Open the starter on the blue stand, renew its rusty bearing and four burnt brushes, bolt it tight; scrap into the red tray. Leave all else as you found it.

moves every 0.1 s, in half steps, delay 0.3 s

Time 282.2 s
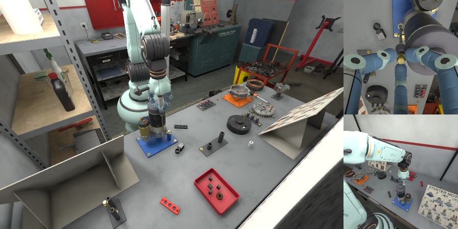C541 R486602379501600502492498600015t500485646i513507645m486508647e456503451

hold
Rt500499501i501501501
hold
hold
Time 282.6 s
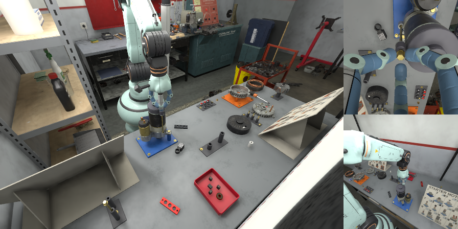C541 R487600379500600500493500600016t500484646i514508646m486508647e456503453

R498484491500506500500i501500500
R495470478500510500500
R490472453500512500500
R487484425500512500500
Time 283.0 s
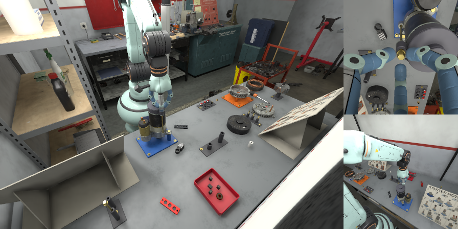C541 R487600379500600500492500600018t500483647i514508646m485508647e456503453

R482496408500514500500
R479502403500514500500
R477508404500512500500
R473512405500512502500
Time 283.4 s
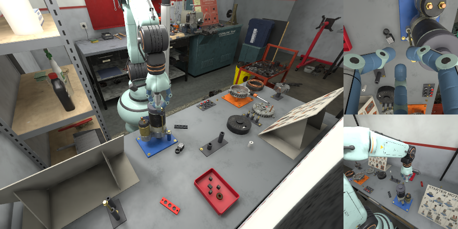C541 R485594369500600500501500600018t500483647i515508646m485508647e458504447

R467514404498512501500
R464514406498512500500
R460514407498512500500
R457514410498512501500
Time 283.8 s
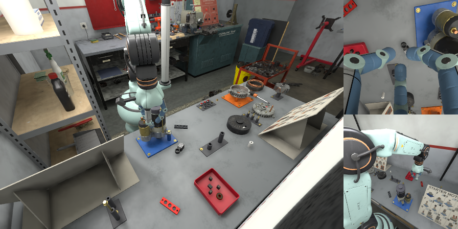C541 R479596348500600501511499599018t500483647i515508646m485508647e461509429

R456520416498512501500
R453528417498512500500
R449534420498512500500
R446536422500512500500
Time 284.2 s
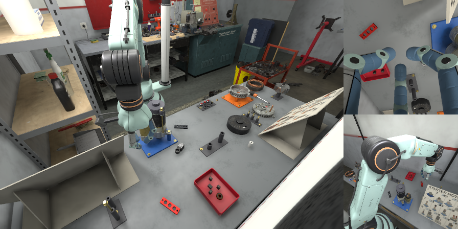C541 R471599328500600501520499598018t500483647i515508646m485508647e461517412

R445536426500512502500
R445536428498514501500
R449536437498512500500
R456538449498512500500
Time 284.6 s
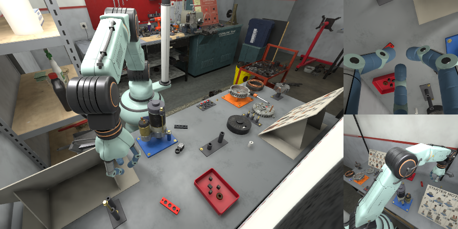C541 R460606310500600501529499596018t500483647i515508646m485508647e457529395

R475538467498512501500
R491532486498512501500
R499518498
R500506500500502500500
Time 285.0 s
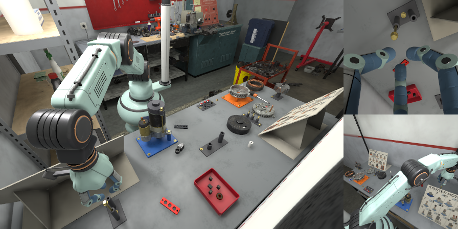C541 R448614296500600501538499593018t500483647i515508646m485508647e452544382

hold
hold
R498516500500530500500
R497532497500560500500
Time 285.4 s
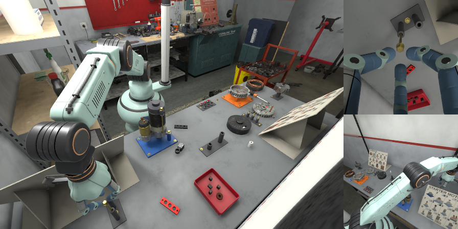C541 R447618294500600500543500590018t500483647i515508646m485508647e451547381

R497532497500570500500
R498520500500566500500
R500510500500540500500
R500502500500514500500
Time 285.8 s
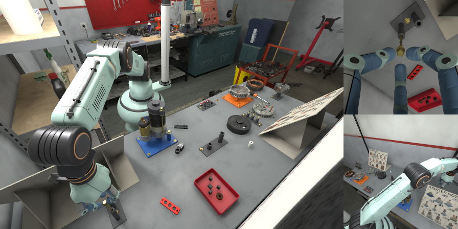C541 R447622294500600500562500578018t500483647i515508646m485508647e451548380

hold
hold
Rt500506500i496498500m505498500
hold
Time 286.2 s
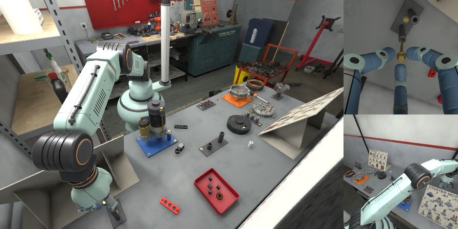C541 R446624294500600500584500555018t500483647i515508646m485508647e451549380

Rt500506500i496498500m505498500
Rt500506500i496498500m505497500
Rt500506500i496498500m505497500
Rt500503498i497498498m503498498
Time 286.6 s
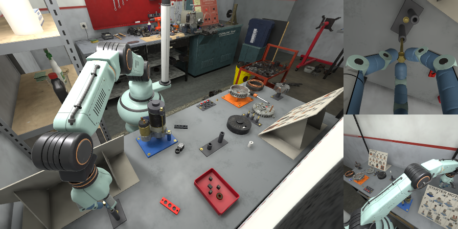C541 R446624294500600500584500555011t500488647i512507647m488507647e451549380

Rt500505496i493495495m507495495
Rt500508494i489493492m511493492
hold
R500494500i490495494
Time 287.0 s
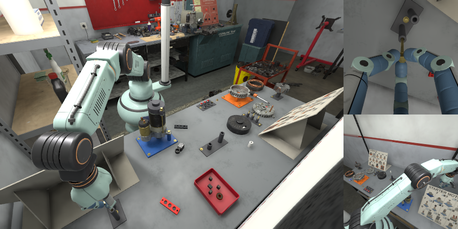C541 R446624294500600500584500555007t500490648i511507647m490507648e451549380

R500486500i490495495
R500476500
R500470500
R500478500
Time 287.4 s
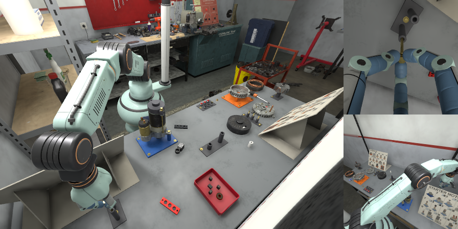C541 R446624294500600500584500555006t500490646i511506646m491506646e451549380

hold
hold
hold
R500470502
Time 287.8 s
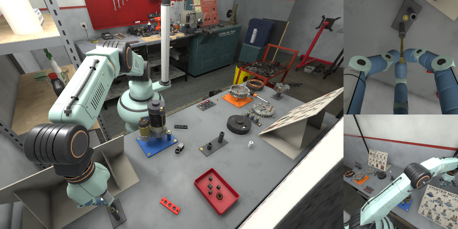C541 R446619294500600500584500555006t500490646i511506646m491506646e451548380

R500436502
R500412502
R504406507500498500500
R517416533500490500500
R531432561500482500500
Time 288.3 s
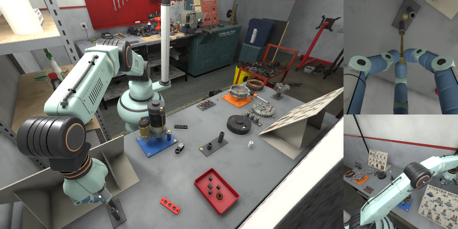C541 R446612294500600500584500555006t500490646i511506646m491506646e451547381

R540444577500480500500
R542450584500478500500
R540452585502478500500
R536454584502478500500
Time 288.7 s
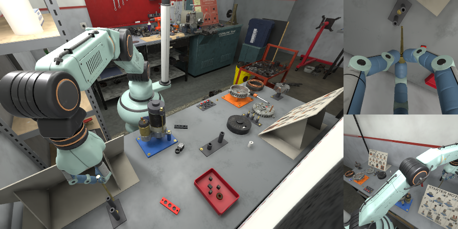C541 R450594301500600500579500561006t500491646i511506646m491506646e453537388

R534454584502478500500
R531454587502478499500
R529454587502480499500
R527454586502480500500
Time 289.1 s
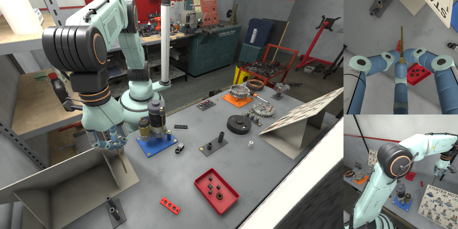C541 R459584319500600499568501573006t500491646i511506646m491506646e457520406

R526454590502478500500
R522454589500478500500
R521454589500478500500
R519454588502480499500
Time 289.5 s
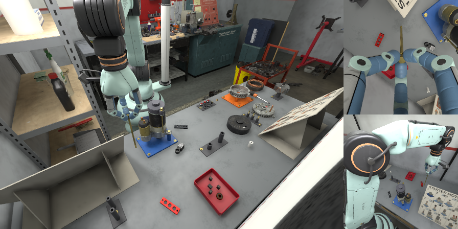C541 R465574338500600500556501583006t500491646i511506646m491506646e458510425

R516454590502480499500
R514456591502478500500
R511474595502478500500
R510492599502480499500
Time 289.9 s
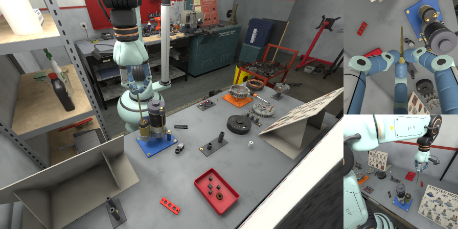C541 R470564358500600499541501591006t500491646i511506646m491506646e457504444

R505500602502480499500
R504504599502478500500
R501510582502478500500
R500516562502478500500
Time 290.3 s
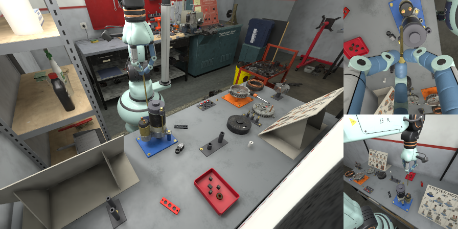C541 R473558379500600499526501597006t500491646i511506646m491506646e453503464

R501522533502478500500
R502522509500482500500
R500514498500488500500
R500504498
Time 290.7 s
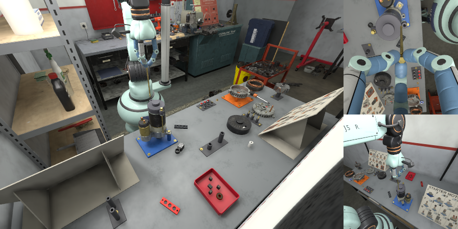C541 R473560398500600500509500600006t500491646i511506646m491506646e447505480

R500500500502500499500
hold
R500500500500500500500
R500502500
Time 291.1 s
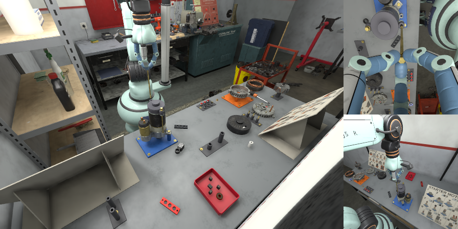C541 R474563399500600500500500600006t500491646i511506646m491506646e446505481

R500510500498500501500
R500518500
R500520502498500500500
R500516500
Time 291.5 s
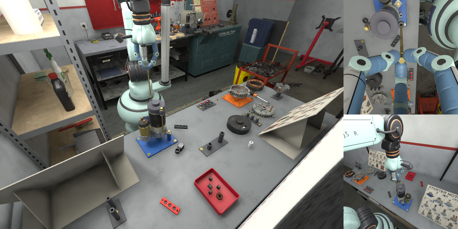C541 R474563399500600500500500600006t500491646i511506646m491506646e446505481

R500510500
hold
hold
hold
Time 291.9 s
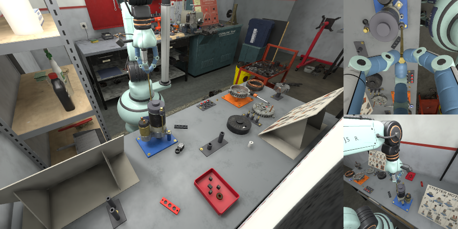C541 R474567399500600499500501600006t500491646i511506646m491506646e446506482

R500504500t500513493i482490489m518491488
R500510500t500520487i474485480m526486479
R500510500498500501500t500521486i473485479m527485478
R500506500495500503500
R500504500495500503500
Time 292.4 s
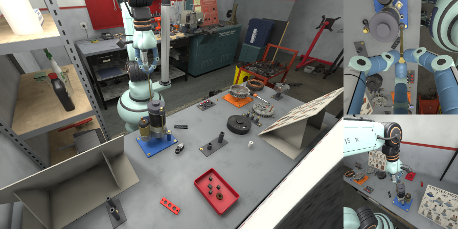C541 R474568399500600499500501600005t500491646i511506646m491506646e446506482

R500506500496500501500t500520487m526484479
R500506500
R500506500
R500506500
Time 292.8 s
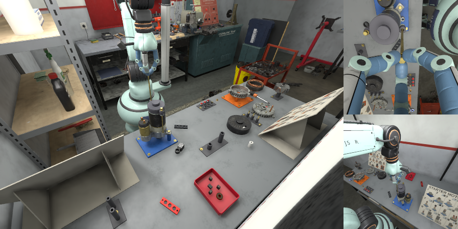C541 R474570399498600496500504600004t500491646i510505646m492506645e444506483

R500508500
hold
hold
hold
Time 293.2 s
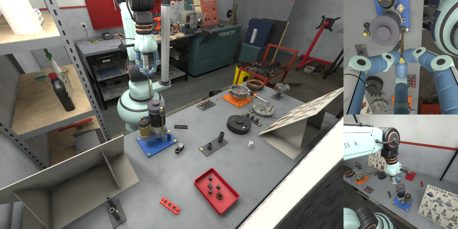C541 R474571399498600495500505600004t500491646i510505646m492506645e444506483

R500506498502500499500t501517490i476488483m522486483
R499514498504500499500t501515492i479490486m519488486
R499528498504500499500t501513493i481491488m517489488
R500542500t501512494i482492489m516490490
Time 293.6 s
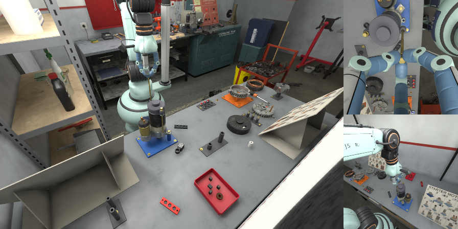C541 R474572399498600495500505600004t500491646i510505646m492506645e444506483

R500558500t501512494i484492490m515491491
R500568500t501511494m514492491
R500570500t501511494i485493491
R502562500i486493491m514492491
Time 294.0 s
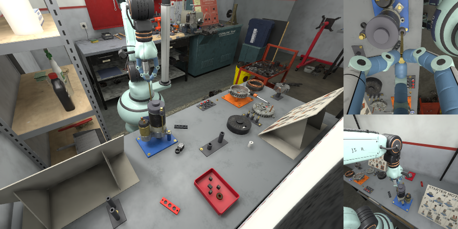C541 R473578399499600498500502600005t500491646i510506646m491505646e445505482

R501548502t501510495i486493492
R500534502t501510495
R500518500
Rt501510495m513492492
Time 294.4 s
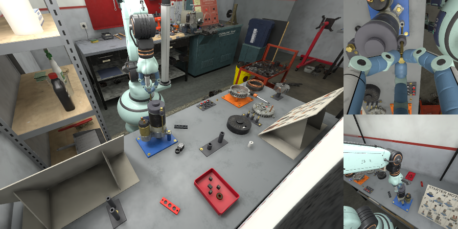C541 R474593399499600498500502600005t500491646i510506646m491506646e446505478

R500500500t501510495
Rt501510495i487493492m513493492
Rt501510495
R500508500
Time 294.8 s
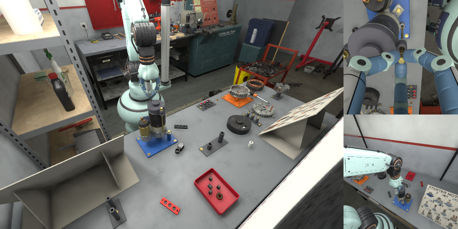C541 R474598399499600498500502600005t500491646i510506646m491506646e447504477

R498518500499500498500
R498518501
R500512502
R500506500
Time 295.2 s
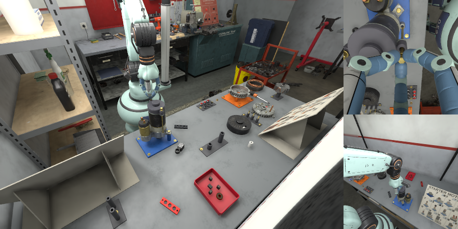C541 R474598399499600498500502600005t500491646i510506646m491506646e447504477

hold
hold
hold
Rt500505497i493497496m507496496
